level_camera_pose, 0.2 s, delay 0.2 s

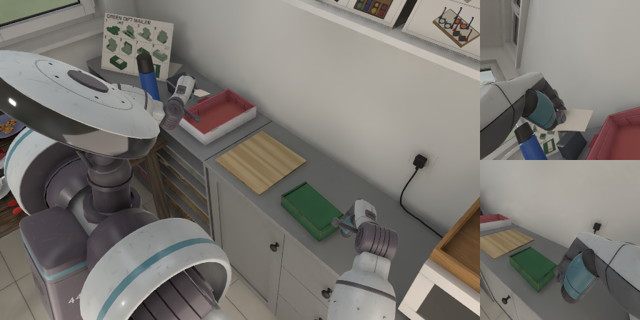R 308 978 733, -26 90 35, 53 -18 83, 0, tips 30 54 100, 26 60 154, 9 54 93. L -216 938 1420, 8 59 81, -15 81 -57, 0, tips 22 -49 152, 30 -65 155, 6 -67 154. Base. Camera 1958, -1 69 72, 100 1 0
R577744433474590535553482583000t500500500i500500500m500500500 L446734605508559581485581443000t500500500i500500500m500500500 B500500500

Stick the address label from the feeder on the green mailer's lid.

R577745440472590533547483586000t500501500i500501500 L459735583509555583478582448000t500495498i500503499m500502499
